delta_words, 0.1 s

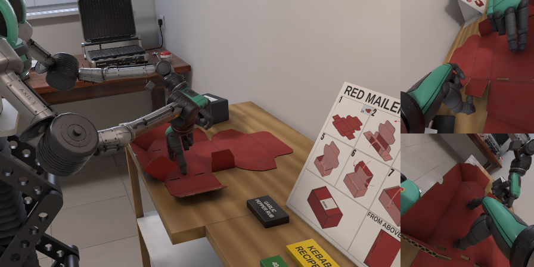R -98 528 1148, 6 100 4, -29 -2 96, 96, tips 18 -10 123, 24 103 125, 7 102 125, -10 40 66, -22 39 59. L -43 517 1349, 10 99 -6, -80 12 59, 30, tips 15 -16 107, 16 -78 107, 6 -44 74, -10 -40 66, -22 -39 60. Base. Camera 543, -3 36 93, 100 8 0

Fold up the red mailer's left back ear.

R left 2 down 11 near 1 tipnear 1 close 1t500503501m500502501r500500500l500500499 L right 3 up 7 near 12 tipaway 0 close 1t505499499i500500500m500500500r500500500l500500500 B500500500
